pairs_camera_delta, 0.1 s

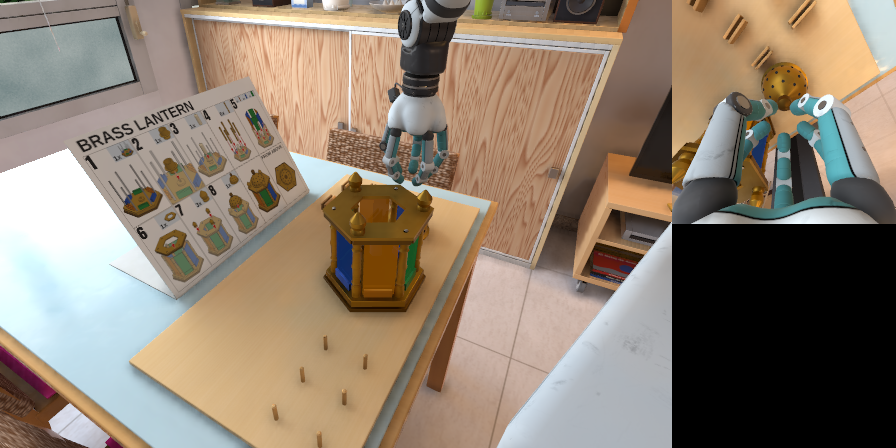R 141 -98 721, 1 82 57, 79 34 -50, 36, tips 0 -26 146, 24 -7 147, 15 21 147, -16 21 146, -25 -8 146. Camera 488, -1 -82 -58

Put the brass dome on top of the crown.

position x=+0 y=+17 z=+15 rotation rx=+0.5 ry=-0.2 rz=+0.0 grip=+1 index index_x=+0 index_y=+0 index_z=+0 middle middle_x=+0 middle_y=+1 middle_z=+0 ring ring_x=+0 ring_y=+0 ring_z=+0 little little_x=+0 little_y=+0 little_z=+0
